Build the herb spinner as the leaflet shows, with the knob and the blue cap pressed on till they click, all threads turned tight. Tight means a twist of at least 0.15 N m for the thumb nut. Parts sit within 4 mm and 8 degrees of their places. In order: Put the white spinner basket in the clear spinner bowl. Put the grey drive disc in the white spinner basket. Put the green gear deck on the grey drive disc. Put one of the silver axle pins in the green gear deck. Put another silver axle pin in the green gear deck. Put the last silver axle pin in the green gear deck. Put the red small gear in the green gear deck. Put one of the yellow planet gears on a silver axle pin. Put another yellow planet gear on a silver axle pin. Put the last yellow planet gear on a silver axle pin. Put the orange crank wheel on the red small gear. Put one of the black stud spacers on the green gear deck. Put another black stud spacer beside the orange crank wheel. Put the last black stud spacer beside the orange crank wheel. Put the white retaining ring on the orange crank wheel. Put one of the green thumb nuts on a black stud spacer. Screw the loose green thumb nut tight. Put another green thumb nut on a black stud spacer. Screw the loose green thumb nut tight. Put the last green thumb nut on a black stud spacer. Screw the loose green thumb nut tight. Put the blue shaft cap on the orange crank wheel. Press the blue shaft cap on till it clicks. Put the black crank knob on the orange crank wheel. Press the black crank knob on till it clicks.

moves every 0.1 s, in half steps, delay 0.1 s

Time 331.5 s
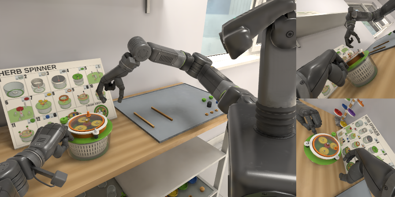C524 R470579425499600500400499504044t515517624i524576625m506577625r490540566l479540560e561553460 L439594376512564576490577437000t521456580i517449625m506456574r490460566l478461560e461569256

R596512570e605532522
R598514570e608536516
R598514570500498500500
R596516568
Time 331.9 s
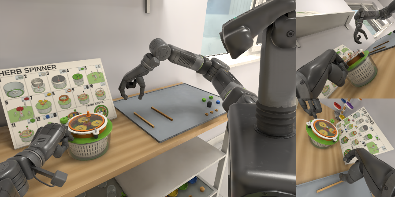C524 R487581437500600500400500503044t515517624i524576625m506577625r490540566l479540560e578559463 L439594376512564576490577437000t521456580i517449625m506456574r490460566l478461560e461569256

R594518568
R594518568
R596518570500498498500
R596518568
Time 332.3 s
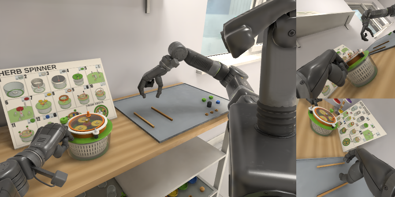C524 R508586453499600500400499501044t515517624i524576625m506577625r490540566l479540560e604569460 L439594376512564576490577437000t521456580i517449625m506456574r490460566l478461560e462569257

R596516570e581538471
R596516570e572538469
R596518570500498500500e565536465
R596516568e560530466
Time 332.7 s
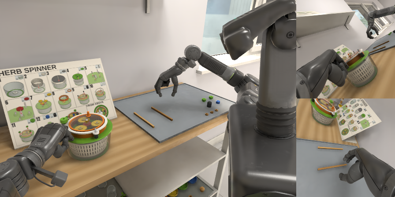C524 R528590467499600500400499501044t515517624i524576625m506577625r490540566l479540560e619576453 L439594376512564576490577437000t521456580i517449625m506456574r490460566l478461560e461570257

R598518568e549528466
R596516568e540526470
R596518568502498498500e531522475
R594516568e527516478
